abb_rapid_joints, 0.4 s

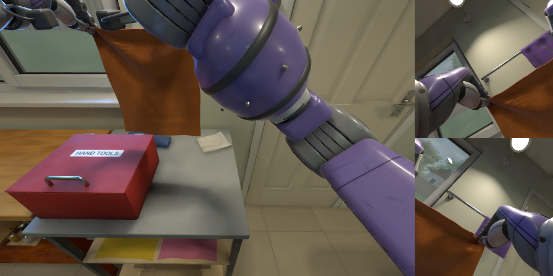R joints 107 5 -52 105 -5 -96 51, 583 46 1351, 82 0 -57, 57 0 82, 0, tips 15 41 125, 20 51 126, 4 49 126, -13 46 121. L joints 125 68 -71 119 32 -58 63, 584 258 1351, 82 0 -57, -57 0 -82, 0, tips 15 -41 125, 23 -49 125, 4 -49 126, -12 -47 122. Torso joints 452. Base. Head 0 36. Camera 165 0 1353, 81 0 -59, 0 -100 0
T_ROB_R: MoveAbsJ [106.6,4.6,-51.8,105.2,-4.6,-96.1,51.4], vmax, fine, tool0;
T_ROB_R: g_MoveTo 0.0;
T_ROB_R: Set_thumb [14.8,40.8,124.7];
T_ROB_R: Set_index [19.7,50.6,125.6];
T_ROB_R: Set_middle [3.8,49.4,126.3];
T_ROB_R: Set_ring [-12.7,46.5,121.1];
T_ROB_L: MoveAbsJ [125.1,68.3,-71.2,119.1,32.4,-57.7,63.5], vmax, fine, tool0;
T_ROB_L: g_MoveTo 0.0;
T_ROB_L: Set_thumb [14.5,-41.0,124.8];
T_ROB_L: Set_index [22.8,-48.6,125.2];
T_ROB_L: Set_middle [4.0,-48.9,125.7];
T_ROB_L: Set_ring [-12.4,-46.9,122.0];
Set_torso [452.2];
Set_base [0.0,0.0,0.0];
Set_head [0.0,35.9];

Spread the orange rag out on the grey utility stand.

T_ROB_R: Set_thumb [17.2,61.5,116.5];
T_ROB_R: Set_index [19.4,36.3,119.9];
T_ROB_R: Set_middle [4.7,42.8,122.9];
T_ROB_L: g_MoveTo 0.2;
T_ROB_L: Set_thumb [16.9,-61.4,116.9];
T_ROB_L: Set_index [19.7,-36.6,120.1];
T_ROB_L: Set_middle [4.5,-43.0,122.5];
